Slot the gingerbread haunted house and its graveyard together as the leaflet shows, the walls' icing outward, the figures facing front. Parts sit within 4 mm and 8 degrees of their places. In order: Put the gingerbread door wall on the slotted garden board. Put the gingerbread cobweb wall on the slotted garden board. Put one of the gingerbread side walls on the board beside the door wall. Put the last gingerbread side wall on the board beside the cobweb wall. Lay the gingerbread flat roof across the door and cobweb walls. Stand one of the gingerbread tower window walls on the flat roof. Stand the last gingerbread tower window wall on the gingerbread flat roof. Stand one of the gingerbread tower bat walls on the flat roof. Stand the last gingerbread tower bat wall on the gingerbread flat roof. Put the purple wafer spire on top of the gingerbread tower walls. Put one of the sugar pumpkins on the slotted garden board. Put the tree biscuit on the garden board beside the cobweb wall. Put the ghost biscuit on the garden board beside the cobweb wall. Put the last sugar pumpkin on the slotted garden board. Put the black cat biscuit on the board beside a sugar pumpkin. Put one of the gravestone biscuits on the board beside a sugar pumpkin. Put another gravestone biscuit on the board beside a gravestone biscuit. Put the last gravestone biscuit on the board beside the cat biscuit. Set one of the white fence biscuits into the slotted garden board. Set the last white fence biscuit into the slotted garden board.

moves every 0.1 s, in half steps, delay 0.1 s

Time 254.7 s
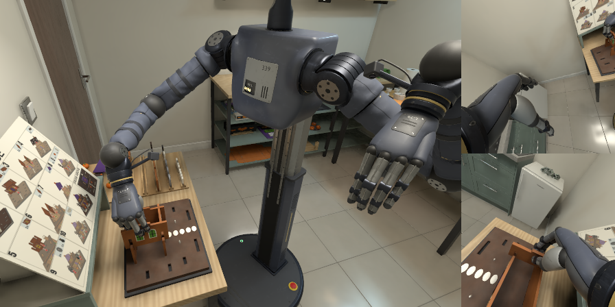C532 R444646375518598504531498405002t515539625i524556625m507557625r490543556l478542551e429595474 L567571339500600500572500569096t515512623i521394624m504394625r487393622l472396602e631585371

R500512500
R500512500
R500510500
R500510500
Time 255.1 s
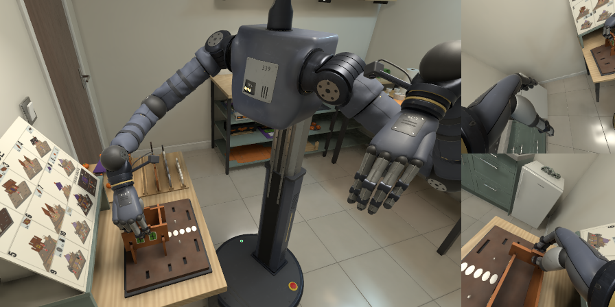C532 R444649375518598504531499405002t515539625i524556625m507557625r490543556l478542551e430596473 L567571339500600500572500569096t515512623i521394624m504394625r487393622l472396602e631585371

R500510500
R500510500
R500510500t502513496i499493498m499493497
R500512500
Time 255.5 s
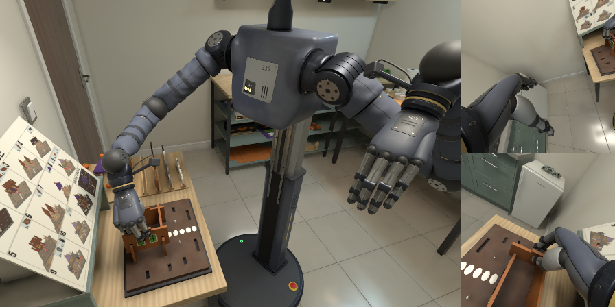C532 R444651375518598504531498405002t515539625i524556625m507557625r490543556l478542551e431597473 L567571339500600500572500569096t515512623i521394624m504394625r487393622l472396602e631585371

R502512501
R500510503
R499510502
R500512500
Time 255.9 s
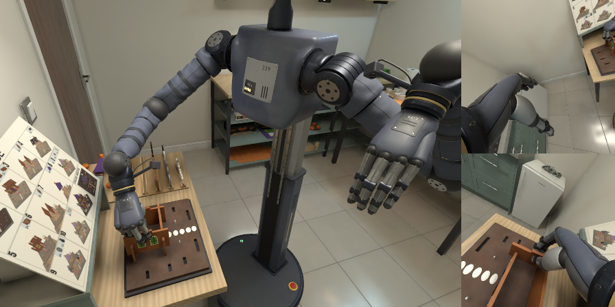C532 R444654375518598504531498405002t515539625i524556626m506557625r490543556l478542551e432597473 L567571339500600500572500569096t515512623i521394624m504394625r487393622l472396602e631585371

R500512500
R500510500
R500510500
R500512500
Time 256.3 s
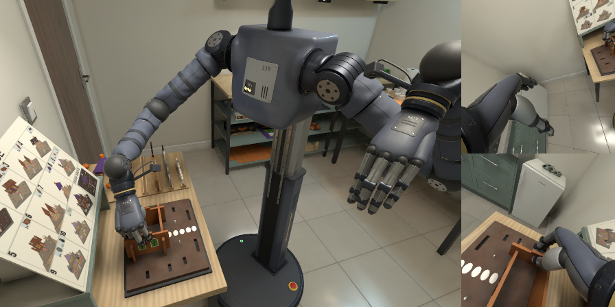C532 R444656375518598504531499405002t515539625i524556626m506557625r490543556l478542551e433598473 L567571339500600500572500569096t515512623i521394624m504394625r487393622l472396602e631585371

R500512500
R500510500
R500510500
R500510500
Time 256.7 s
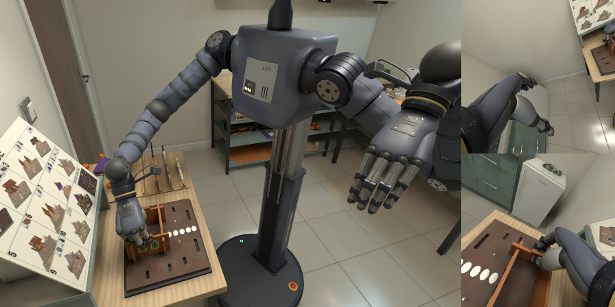C532 R444659375518598504531499405002t515539625i524556626m506557625r490543556l478542551e434599472 L567571339500600500572500569096t515512623i521394624m504394625r487393622l472396602e631585371

R499510502
hold
hold
R500504500t501509497i499495498m500496498
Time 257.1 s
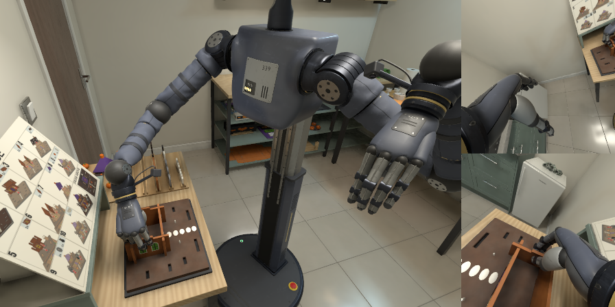C532 R444660375518598504531498405002t515539625i524556626m506557625r490543556l478542551e434600472 L567571339500600500572500569096t515512623i521394624m504394625r487393622l472396602e631585371

Rt500502500i500499500m500499500
Rt500499500i500501500m500501500
R499500502t500498500i500503500m500503500
R499498502t500497500i500504500m500504500
R500492500t500494500i500505500m500505500r500500501l500499501
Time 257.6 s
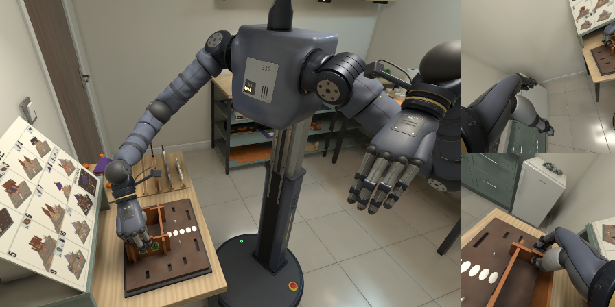C532 R444660375518598504531499405008t515536625i524559626m506560625r490543556l478542551e434600472 L567571339500600500572500569096t515512623i521394624m504394625r487393622l472396602e631585371

R500476500t500487499i500512500m500512500r500500503l501498503
R498458503m500510500r500499503l501498506
R488438516500508500500m500506500r500498507l500499503
R474426533500520500500m500501500l500500502e462472552
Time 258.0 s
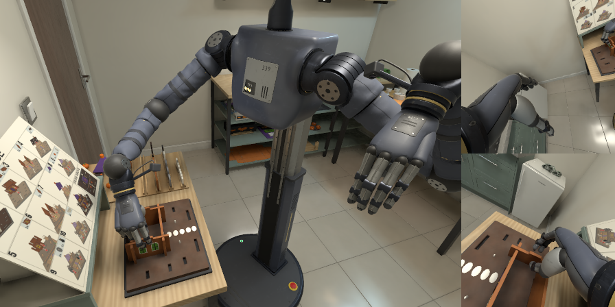C532 R443654375518598504530498405030t515525624i524570626m506570625r490542559l479540555e433598473 L567571339500600500572500569096t515512623i521394624m504394625r487393622l472396602e631585371

R450440565502538501500r500500503l500500502
R429464595502552501500r500500502
R420478607502560501500r500500502l500500502
R420478607502562501500
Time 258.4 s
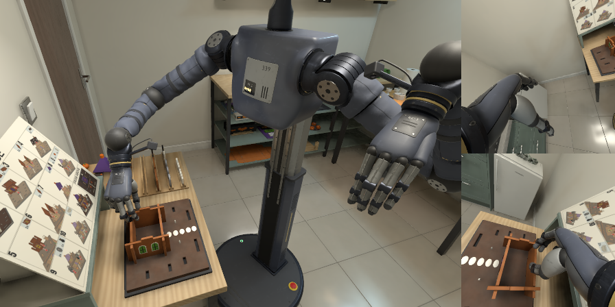C532 R431643391517599499499499400032t515523624i524571626m506571625r490541565l478540557e425593491 L567571339500600500572500569096t515512623i521394624m504394625r487393622l472396602e631585371

R422478604502562501500
R423480602504560501500l501500501
R420480603504560501500
R419482604504562501500l500499501
